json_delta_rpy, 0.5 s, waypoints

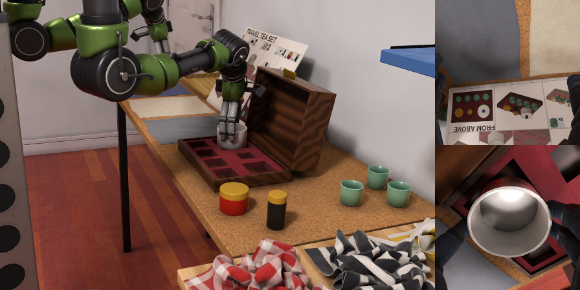R 471 -110 844, 0 0 -100, -77 -64 0, 72, tips 0 -43 146, 12 46 146, -12 45 147. L 469 218 952, 22 -13 -97, 50 87 0, 126, tips 0 75 145, 12 -74 147, -12 -74 147. Base. Camera -286 -1079 1263, 55 75 -35, 81 -58 3

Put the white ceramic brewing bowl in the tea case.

{"right": {"position": {"x": 0.2, "y": -0.6, "z": -7.6}, "grip": 0.45, "thumb": {"thumb_x": 0.0, "thumb_y": 17.0, "thumb_z": -2.0}, "index": {"index_x": 0.0, "index_y": -15.5, "index_z": -1.0}, "middle": {"middle_x": 0.0, "middle_y": -15.4, "middle_z": -1.0}}, "left": {"position": {"x": 0.0, "y": -0.2, "z": 0.1}}}
